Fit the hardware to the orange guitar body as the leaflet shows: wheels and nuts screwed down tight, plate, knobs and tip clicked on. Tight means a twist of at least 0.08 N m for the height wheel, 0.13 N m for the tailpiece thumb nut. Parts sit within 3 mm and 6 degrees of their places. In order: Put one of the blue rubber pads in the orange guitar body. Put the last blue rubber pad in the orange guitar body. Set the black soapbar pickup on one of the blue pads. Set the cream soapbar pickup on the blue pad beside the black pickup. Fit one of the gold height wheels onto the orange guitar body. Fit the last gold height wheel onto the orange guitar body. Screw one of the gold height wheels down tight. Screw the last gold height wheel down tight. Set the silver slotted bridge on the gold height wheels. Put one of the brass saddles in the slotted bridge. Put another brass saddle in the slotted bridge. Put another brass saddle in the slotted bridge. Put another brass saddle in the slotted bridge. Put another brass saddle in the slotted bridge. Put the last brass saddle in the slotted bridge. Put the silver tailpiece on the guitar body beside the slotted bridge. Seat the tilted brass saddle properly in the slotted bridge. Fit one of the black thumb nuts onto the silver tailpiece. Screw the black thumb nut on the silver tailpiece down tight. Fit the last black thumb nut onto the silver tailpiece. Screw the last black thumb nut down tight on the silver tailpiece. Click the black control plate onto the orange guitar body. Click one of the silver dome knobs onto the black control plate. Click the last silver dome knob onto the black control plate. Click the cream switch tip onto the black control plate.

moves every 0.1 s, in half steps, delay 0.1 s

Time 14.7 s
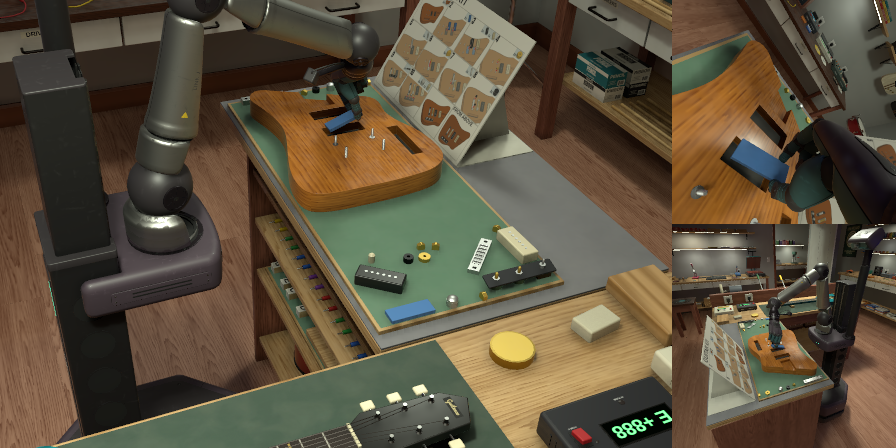C535 R512718662526596511460501592013t515527624i515566626m506544567r490541560l479540555e444630593

hold
hold
hold
R497498494
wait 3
R500496498
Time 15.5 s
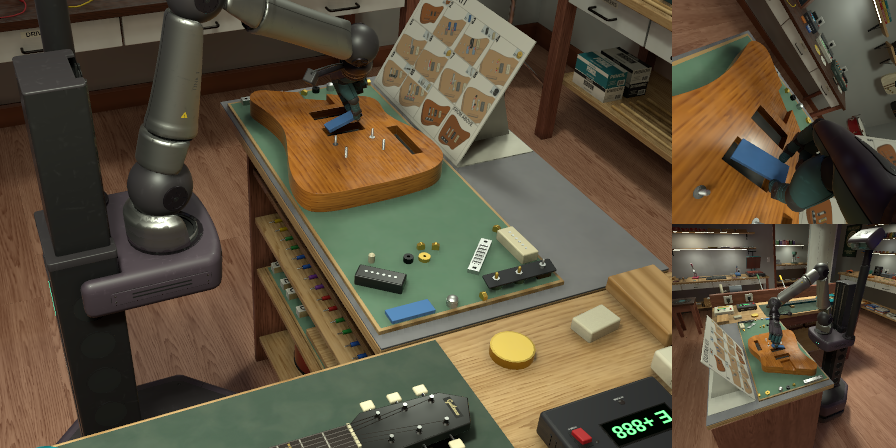C535 R512718662526596511460500592013t515527624i515566626m506544567r490541560l479540555e444629592

hold
hold
R497498494502502502500
R497498490502506502500
R497498490502506502500
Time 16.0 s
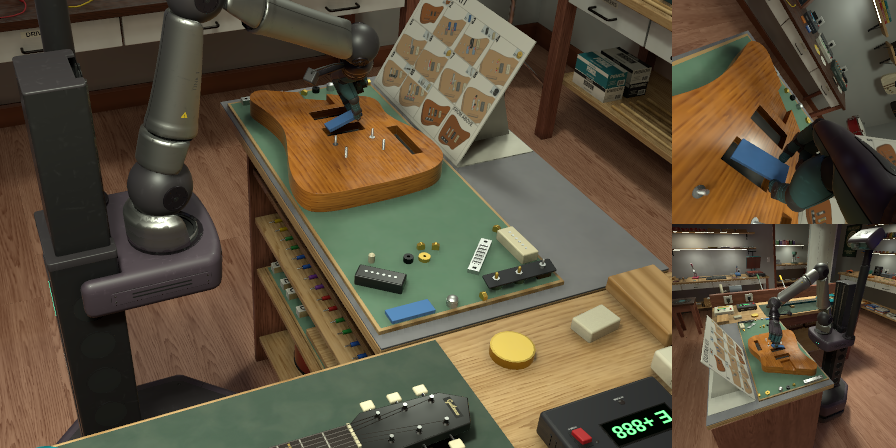C535 R512718662526596511460500592013t515527624i515566626m506544567r490541560l479540555e444629592

Rt501505499i500496499
hold
hold
R498502498500500502500
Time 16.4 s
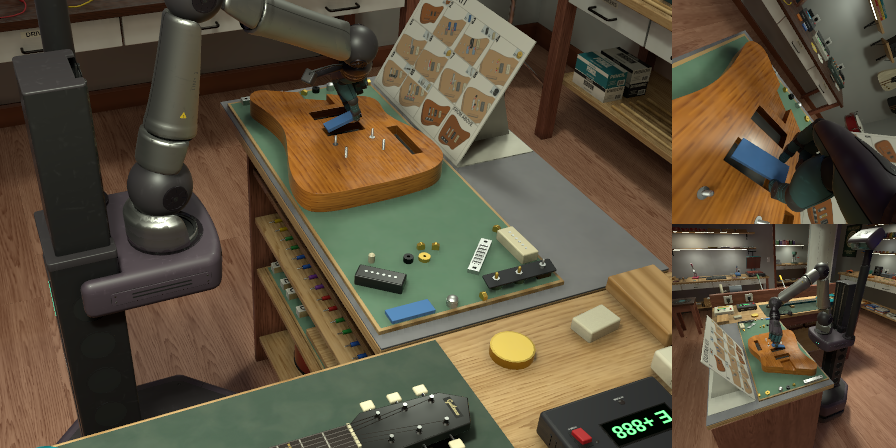C535 R512718661525596511463499593013t515527624i515566626m506544567r490541560l479540555e444629592

R498506500
R498510500
R500514498
R498518496
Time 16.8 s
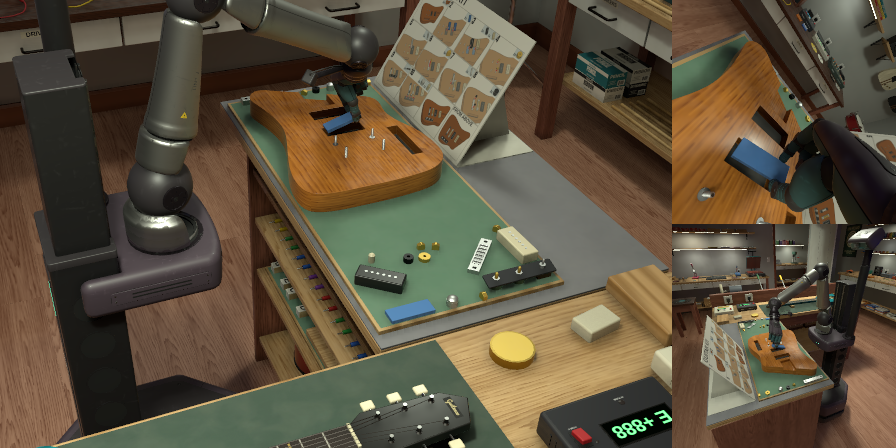C535 R512719661525596511463499593013t516527624i515566626m506544567r490541560l479540555e444629592

R498520496
R498520498
R500518498
hold
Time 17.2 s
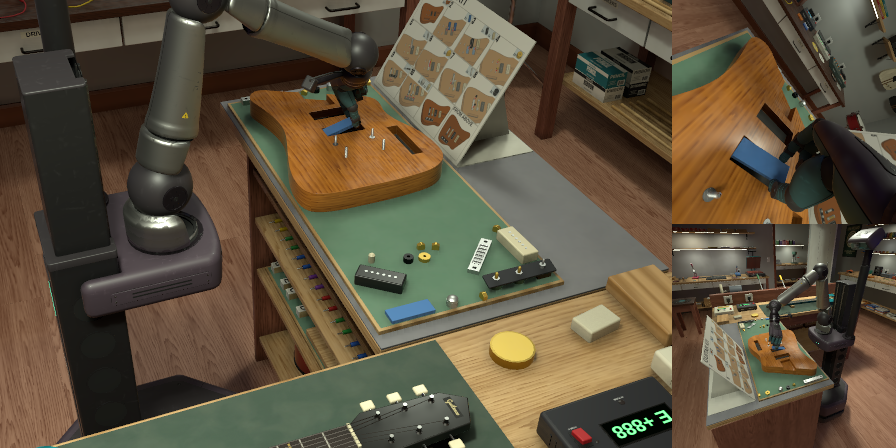C535 R512722661525596511463499593013t516527624i515566626m506544567r490541560l479540555e445630593

hold
R498500498500500500500
hold
hold
hold
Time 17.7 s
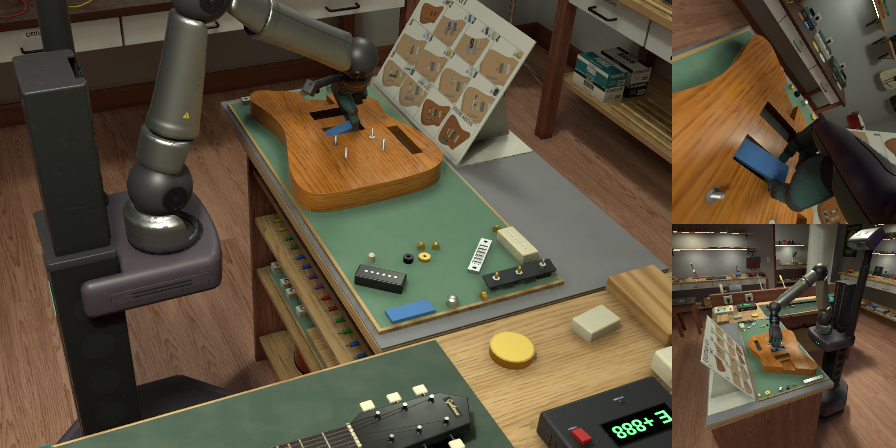C535 R512724661524596511463499593013t516527624i515566626m506544567r490541560l479540555e446630594

Rt500503499i500498499
Rt500501500i500500501
Rt500498500i500502500
Rt500495500i500504500
Rt500492500i500507499m500500502r500500501l500500501
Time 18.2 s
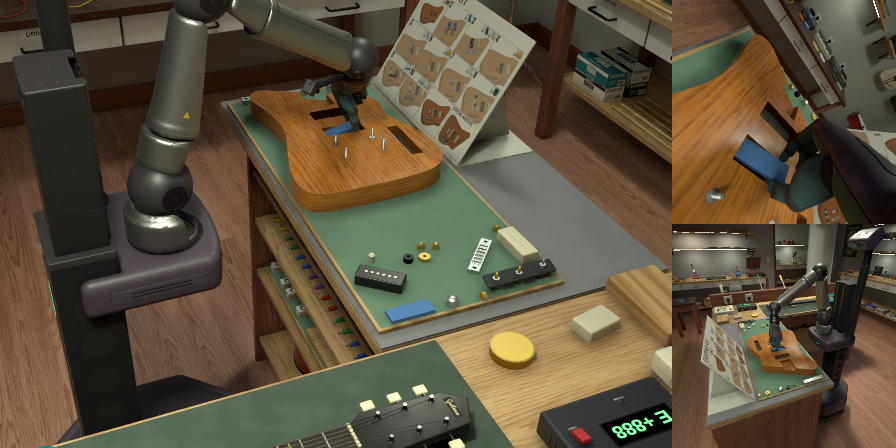C535 R512724661524596511463499593016t515525624i515568626m506544567r490541560l479540555e446630594

Rt500494500m500499503r500500502l500499502
Rt500497500i500503500m500500505l500498503
Rm500500504r500500502
R502494484m500500503r500500502l500500502
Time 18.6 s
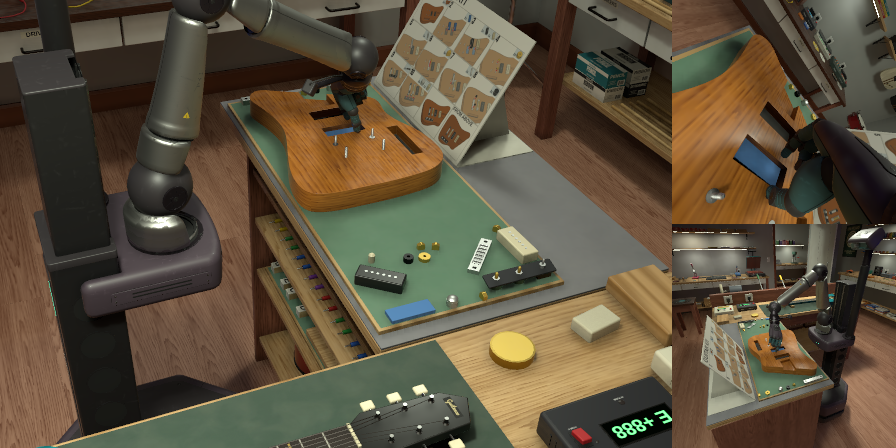C535 R512724661524596511463499593025t515519624i515575625m506543571r491541562l479539557e446630594

R507484457500500502500m500500502
R517478419498500502500r499500502l501500502
R524478384498500504500
R530482360497500506500r500500502l500500501
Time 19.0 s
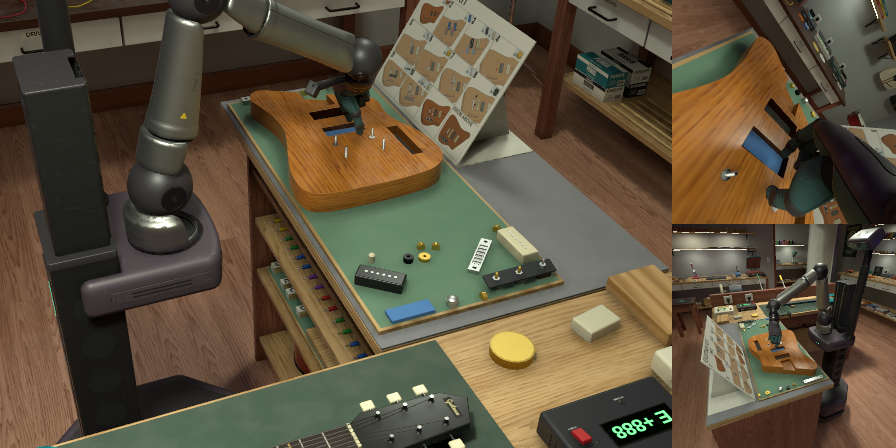C535 R513722653524597511463499593025t515519624i515575626m506543574r490541565l479539559e445630592

R532486345497500508500
R533490339495498509500
R535492335495498511500
R535494335495498511500e540508479
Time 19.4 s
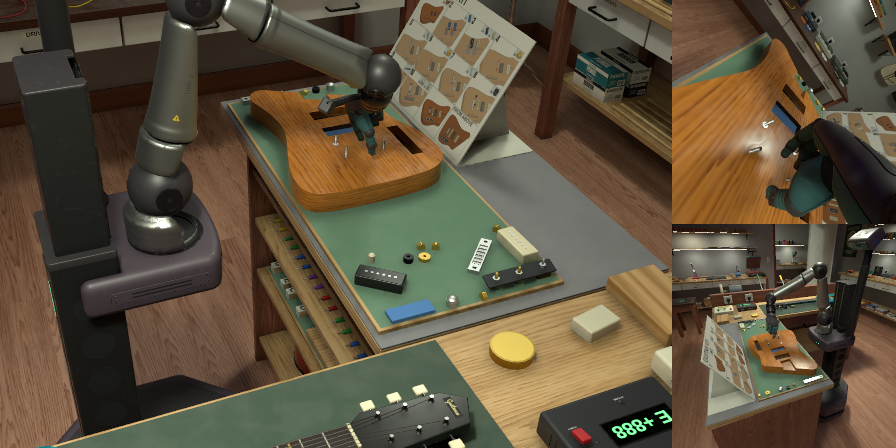C535 R519720628520598509462499593025t515519624i515575626m506543574r490541566l478539560e445629587

R535496335495500511500
R533498337495500511500
R533500337495500511500
R535502337493498511500
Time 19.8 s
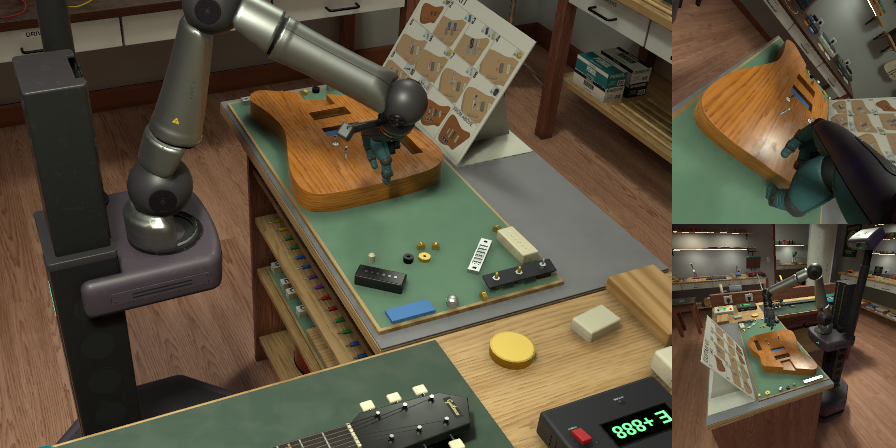C535 R525719600514599507462499593025t515519624i515575626m506543574r490541566l478539560e452631584

R535502337493498511500
R535504337493498511500
R533506337495500511500
R533508337495500511500
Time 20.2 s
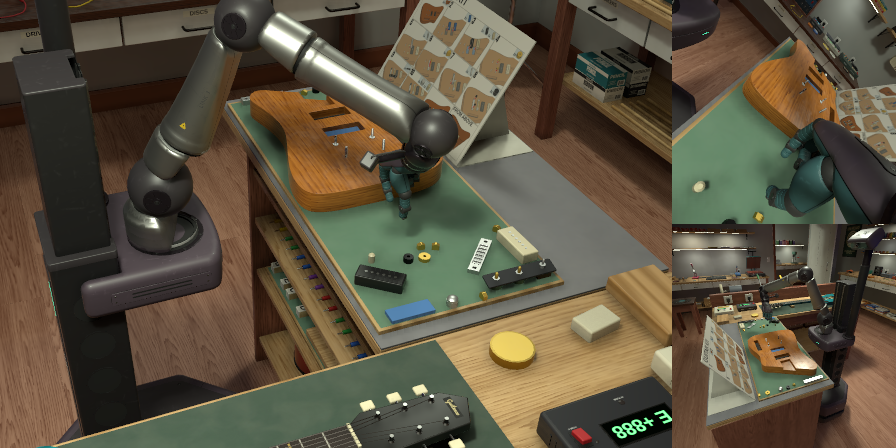C535 R532719573508600504461499592025t515519624i515575626m506543574r490541566l478539560e465636579

R533510339495500509500
R531514341495498509500e577566422
R532520345495498507500e570574413
R528528362
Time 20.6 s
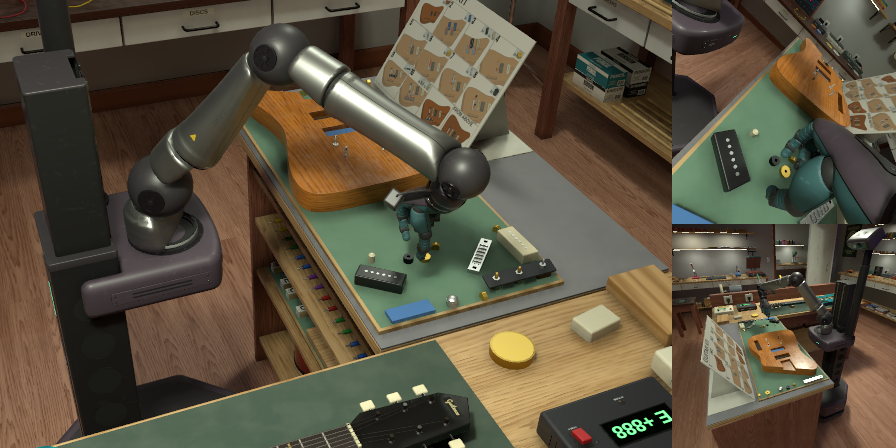C535 R538721545502600502461499592025t515519624i515575626m506543574r490541566l478539560e480645569

R521534389498500502500
R513532426
R505520461
hold
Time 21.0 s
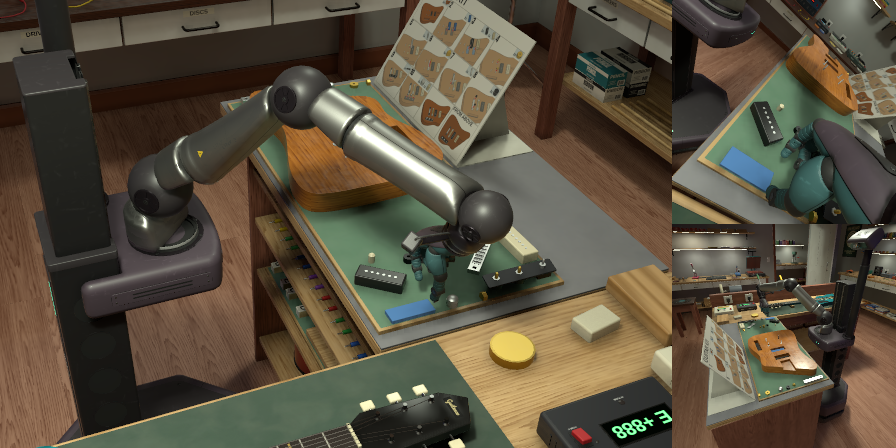C535 R542727527500600501461499592025t515519624i515575626m506543574r490541566l478539560e489657556

hold
hold
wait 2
R497498504
hold
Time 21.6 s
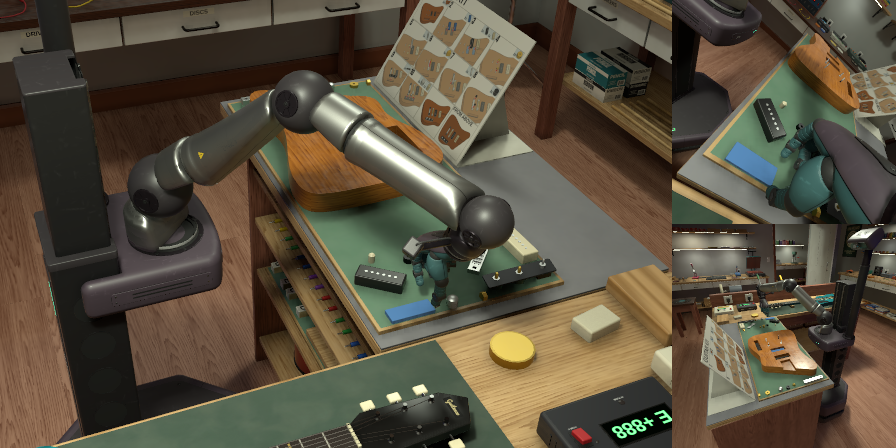C535 R542727526500600501461500592025t515519624i515575626m506543574r490541566l478539560e489659555

hold
hold
hold
R496518500
R496536500
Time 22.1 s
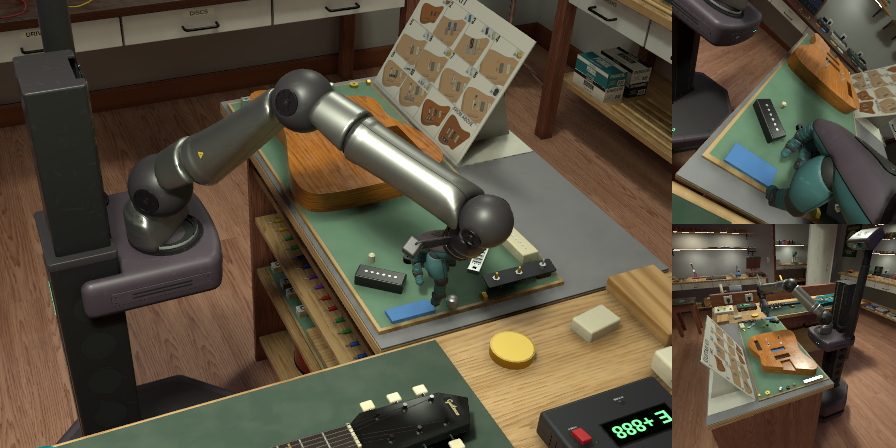C535 R542727526500600501461500592025t515519624i515575626m506543574r490541566l478539560e489658556

R496546500498502502500
R496540500
R496524500
hold
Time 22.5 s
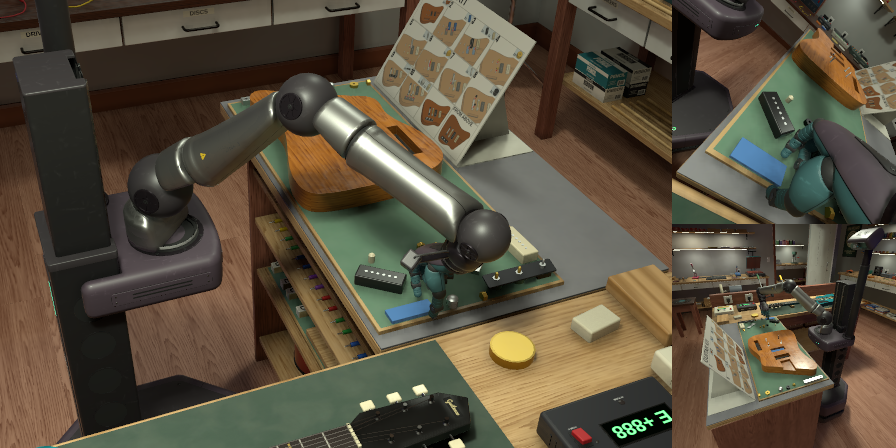C535 R542735526499600500461500592025t515519624i515575626m506543574r490541566l478539560e491660556

hold
hold
Rt500505500i500494500
hold
Rt500505500i500494500
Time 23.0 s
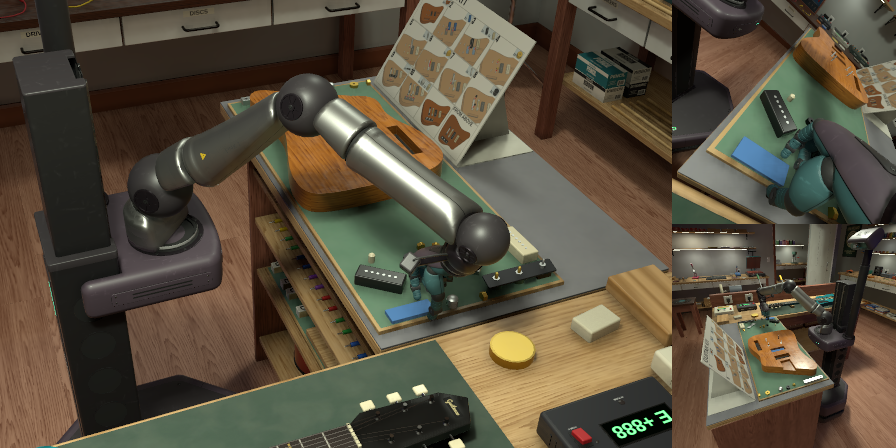C535 R541735526499600500461500592022t515521624i515573626m506543574r490541566l478539560e491660556

Rt499504500i500493500
Rt499504500i500493500
R498500500t500504500i501492499
Rt501500500i500495499
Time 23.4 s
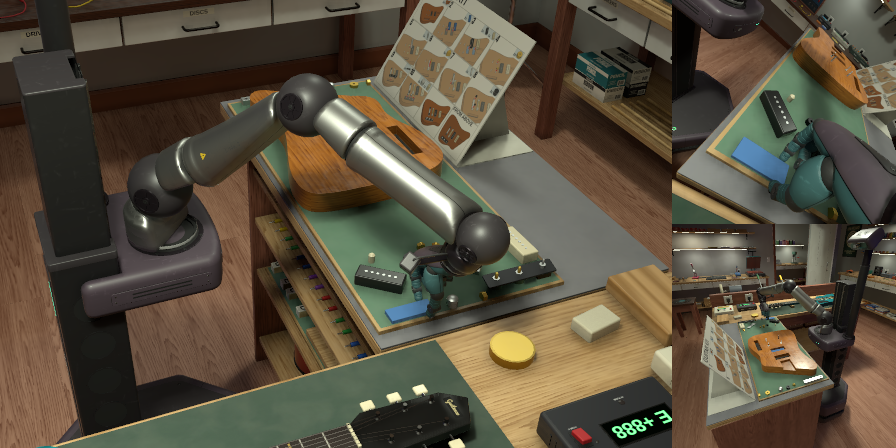C535 R541735526499600500461500592015t515526624i515568626m506543574r490541566l478539560e491660556

Rt501504499i501492498m500500499r500500499l501500499
Rt500505499i501492498m500500497r500500497l501500497
Rt500506499
Rm500500497r500500497l500500497
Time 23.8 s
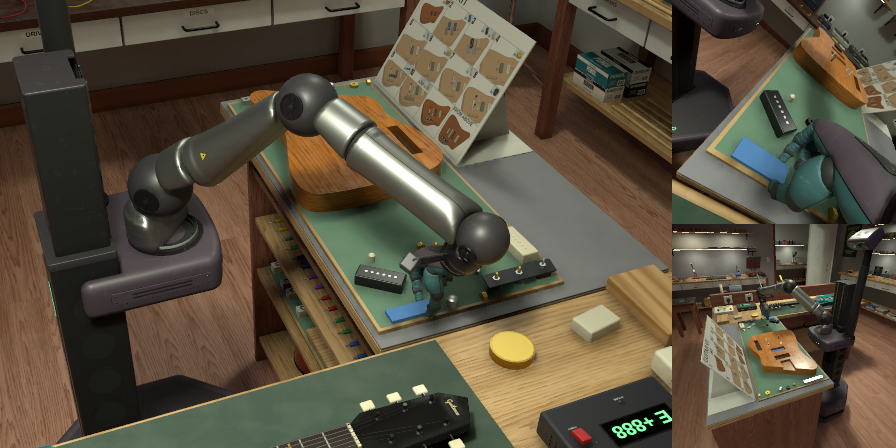C535 R541735526499600500461500592014t515526624i515566626m506543572r490541564l479539558e491660556

Rm500500497r500500497
Rm500500497l500501498
hold
R498496502
R495476511500500498500m500501499r499501499l500501499
